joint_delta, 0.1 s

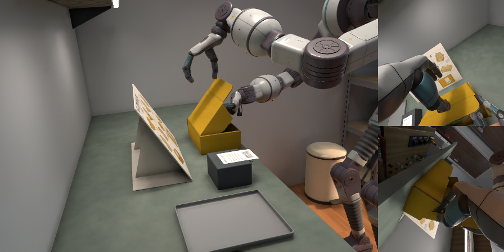R joints 26 48 -21 113 -31 4 -18, 723 -251 113, 100 -5 4, 5 100 -1, 0, tips 21 46 153, 30 63 154, 5 64 153. L joints 99 8 -65 92 37 -98 65, 774 -175 277, -1 -1 -100, -100 4 1, 80, tips 21 -8 154, 30 -108 155, 6 -108 155. Torso joints 440. Base. Camera 1119 1006 489, -21 -92 -32, -97 25 -8

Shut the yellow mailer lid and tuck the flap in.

R501500499500499499499500t504532486i499478489m501493496 L498493497495493503505499t500500500i500501500m500501500 B500500500
